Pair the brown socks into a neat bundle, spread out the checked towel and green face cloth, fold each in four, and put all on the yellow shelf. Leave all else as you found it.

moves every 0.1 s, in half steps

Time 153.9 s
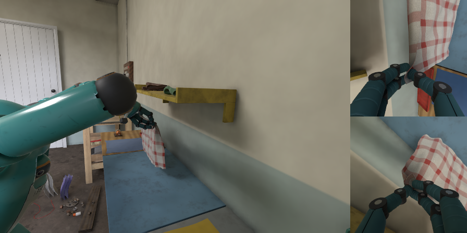C511 R482545431574558533434556550000t500499645i512513644m488508650e470510344 L456545488574559533445581480000t500507646i512494648m488497647e358517518

R611524548507500480500t500512494e513536511 L609524549507500480500
R589540540503498492500 L585540542503500492500
R564560528496498504500m500481492 L560560530498500506500
R522570507491498519500 L517570509493500520500
R481574489486498531500 L476576492488500531500
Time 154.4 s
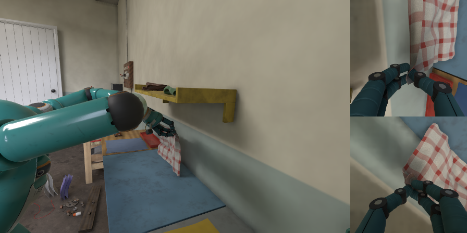C511 R502557439575558533434557549000t500499645i512513644m488509650e473519347 L475557497574559533445581480000t500507646i512494648m488497647e369523518

R451572477484500535500 L447574480484500535500e496498500
R438572472483500537500 L434570473484500535500e490498501
R432568469483500537500 L428566471486500533500e486498503
R428566465484500535500 L424568467488500529500
R428564465484502533500 L424564467490498525500
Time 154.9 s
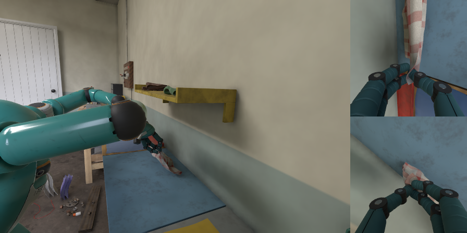C511 R485576432551583523418540541000t500499645i512513644m488509650e474524346 L458576489553581523424558471000t500507646i512494648m488497647e367524519

R428566465486502533500e504518498 L424566469490498523500
R426564467486500531500 L422566469491500521500
R426564467486500531500 L422564469493500518500
R430562467486500529500 L426560469493500516500
R436558470486500527500 L430558469493500514500
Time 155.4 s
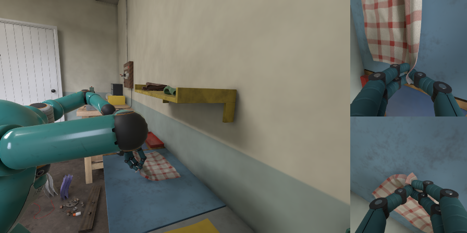C511 R465594423527596512410520537000t500499645i512513644m488509650e476531346 L438593480539591517416542467000t500507646i512494648m488497647e362527521

R444548474488500525500 L439550476495500514500
R455538479490500523500 L451540481495498512500
R469528484491500517500 L465528486495498510500
R481518491493500512500 L478518493497500510500
R488510495 L488510497e502496500
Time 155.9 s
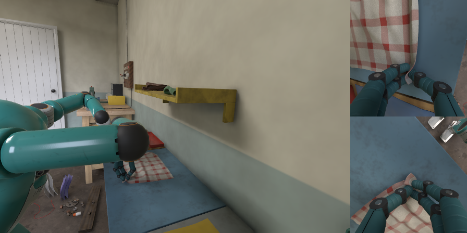C511 R454602418509599504407507536000t500499645i512513644m488509650e476537347 L426603475530595513412533465000t500507646i512494648m488497647e361530521

Le500492500
hold
hold
R502502498m500482492 L500498502i500512494m500510495
R502500498t500501498i500504501m500492495 L500496502t500496497i500503497m500501498
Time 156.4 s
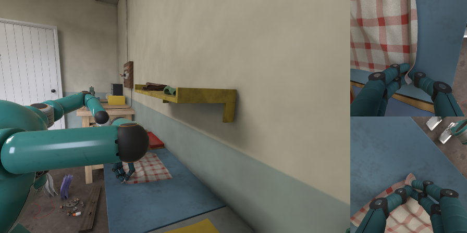C511 R454603418508600504407506536000t500499645i512513644m488509650e476537347 L425603474529595513412531465000t500507646i512494647m488497647e361529521

R500498498t500481501i500513502m500511497 L500494502t500515500i500485499m500483500
R500496498t500472501i500519502m500523497 L500492502t500527500i500474499m500474500
R500486500t500466501i500517502m500526498 L500486500t500528500i500474500m500475500
R502478502500498500500t500478500m500519499 L502478500t500518500m500480500
R510474505500490502500t500489499e498482498 L514472505498500504500m500490500
